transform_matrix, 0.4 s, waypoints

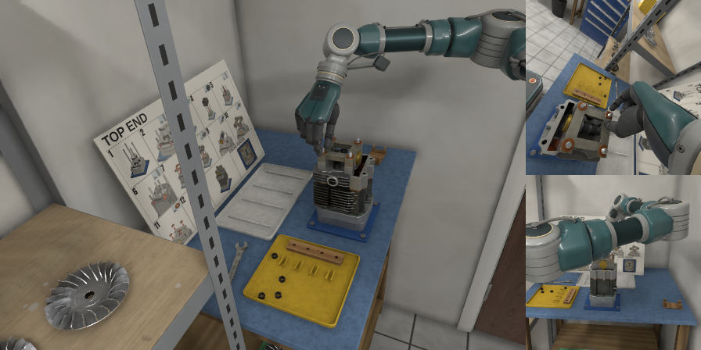R 534 -238 1018, -1 1 -100, 21 98 0, 9, tips 15 29 124, 15 64 126, 7 44 73, -10 41 65, -21 39 58. Base. Camera 308 440 1443, 41 -72 -57, -90 -43 -10
matrix: -0.979 0.205 -0.010 0.534 0.205 0.979 0.006 -0.238 0.011 0.004 -1.000 1.018; gripper: 0.009; thumb: 0.015 0.029 0.124; index: 0.015 0.064 0.126; middle: 0.007 0.044 0.073; ring: -0.010 0.041 0.065; little: -0.021 0.039 0.058
base: 0.000 0.000 0.000

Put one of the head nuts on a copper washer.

matrix: -0.982 0.189 -0.013 0.535 0.189 0.982 0.002 -0.238 0.013 0.000 -1.000 1.026; gripper: 0.011; thumb: 0.015 0.028 0.124; index: 0.015 0.066 0.125; ring: -0.010 0.040 0.065
